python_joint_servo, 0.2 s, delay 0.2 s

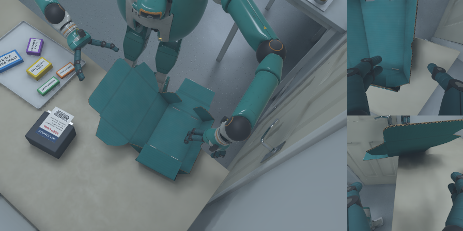R joints 30 66 -34 126 94 -29 57, 398 -83 951, 30 87 -39, 95 -32 1, 126, tips 0 -90 135, 12 90 136, -12 90 136. L joints 85 68 -72 61 108 -86 -85, 563 375 967, -2 -22 -97, 10 97 -22, 91, tips 0 54 145, 12 -53 146, -12 -54 147. Torso joints 474. Base. Camera 992 248 1963, -45 0 -89, -34 93 17
right.servo_j([0.532, 1.155, -0.600, 2.208, 1.641, -0.514, 0.992])
right.gripper.move(0.126)
right.move_thumb(0.000, -0.090, 0.135)
right.move_index(0.012, 0.090, 0.136)
right.move_middle(-0.012, 0.090, 0.136)
left.servo_j([1.490, 1.182, -1.250, 1.068, 1.883, -1.509, -1.476])
left.gripper.move(0.091)
left.move_thumb(0.000, 0.054, 0.145)
left.move_index(0.012, -0.053, 0.146)
left.move_middle(-0.012, -0.054, 0.147)
torso.move(0.474)
base.move(0.000, 0.000, 0.000)

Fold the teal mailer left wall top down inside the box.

right.servo_j([0.532, 1.155, -0.600, 2.207, 1.642, -0.514, 0.991])
right.move_index(0.012, 0.090, 0.137)
right.move_middle(-0.012, 0.090, 0.137)
left.servo_j([1.444, 1.157, -1.274, 1.029, 1.940, -1.454, -1.526])
left.gripper.move(0.077)
left.move_thumb(0.000, 0.049, 0.145)
left.move_index(0.012, -0.045, 0.146)
left.move_middle(-0.012, -0.045, 0.147)
